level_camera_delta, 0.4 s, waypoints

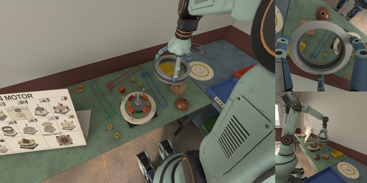R 168 389 422, -1 100 -1, -91 -1 -41, 142, tips 0 -91 141, 75 43 143, -77 43 142. Base. Head -25 55. Camera 623, 0 82 57, 100 0 0

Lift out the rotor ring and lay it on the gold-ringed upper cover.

R582497557501500500499t500557506i436460498m567458498 B500500500 E499500
